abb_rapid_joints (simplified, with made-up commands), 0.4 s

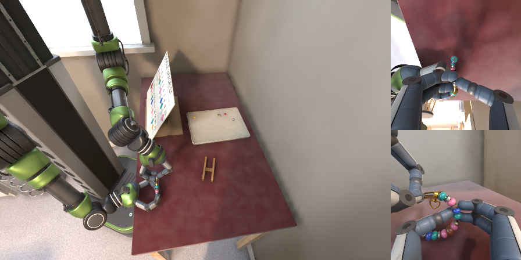R joints 12 -6 43 103 -81 -51, 429 -106 42, 92 38 -2, 38 -92 -5, 5, tips 0 -11 129, 12 11 130, -12 10 131. L joints -50 -5 93 -40 -66 -90, 396 -63 73, 14 -23 -96, 91 42 3, 0, tips 0 9 129, 12 -6 129, -12 -10 131. Torso joints 755. Base. Camera 625 -303 732, -20 61 -77, 94 35 2
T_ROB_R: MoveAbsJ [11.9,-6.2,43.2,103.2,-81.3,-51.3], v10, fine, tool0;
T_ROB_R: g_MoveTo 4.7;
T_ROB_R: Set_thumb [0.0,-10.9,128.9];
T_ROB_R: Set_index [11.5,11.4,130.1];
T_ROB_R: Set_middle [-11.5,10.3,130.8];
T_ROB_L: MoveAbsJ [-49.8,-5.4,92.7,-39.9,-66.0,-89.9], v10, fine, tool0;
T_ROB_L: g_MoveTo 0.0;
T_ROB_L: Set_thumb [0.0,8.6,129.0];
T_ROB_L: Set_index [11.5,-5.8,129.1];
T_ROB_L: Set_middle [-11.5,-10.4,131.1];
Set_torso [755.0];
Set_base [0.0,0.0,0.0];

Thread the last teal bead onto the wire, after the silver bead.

T_ROB_R: MoveAbsJ [12.2,-5.3,41.3,103.2,-82.4,-51.3], v20, fine, tool0;
T_ROB_R: g_MoveTo 0.0;
T_ROB_R: Set_thumb [0.0,-7.1,126.9];
T_ROB_R: Set_index [11.5,7.4,129.1];
T_ROB_R: Set_middle [-11.5,8.3,128.8];
T_ROB_L: MoveAbsJ [-51.9,-0.2,88.4,-41.4,-74.2,-94.5], v60, fine, tool0;
T_ROB_L: g_MoveTo 0.1;
T_ROB_L: Set_thumb [0.0,7.3,128.7];
T_ROB_L: Set_index [11.5,-5.6,128.9];
T_ROB_L: Set_middle [-11.5,-5.6,128.1];
Set_base [0.0,0.1,0.0];
